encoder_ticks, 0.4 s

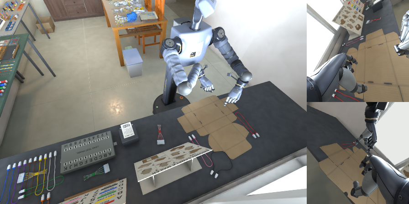R joints 72 9 -114 133 12 -105 111, 341 39 130, 24 6 -97, 94 23 24, 29, tips 16 16 107, 16 78 107, 6 44 75, -10 40 66, -22 39 60. L joints 39 33 -39 106 62 -78 -15, 509 95 154, 0 0 -100, -46 89 0, 51, tips 15 -2 124, 15 -92 125, 6 -44 75, -10 -40 66, -22 -39 59. Torso joints 727. Base. Camera 848 -732 1012, -54 28 -80, 44 90 2
2865,2155,753,3557,2181,852,3313,29,16,16,107,16,78,107,6,44,75,-10,40,66,-22,39,60,2496,2420,1600,3255,2756,1163,1874,51,15,-2,124,15,-92,125,6,-44,75,-10,-40,66,-22,-39,59,727,0,0,2048

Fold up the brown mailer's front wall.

2865,2152,757,3555,2187,851,3311,30,16,16,107,16,78,107,6,44,75,-11,40,66,-21,39,60,2527,2344,1550,3162,2762,1181,1785,51,15,-2,125,15,-92,126,6,-44,75,-10,-40,66,-21,-39,59,727,0,0,2048
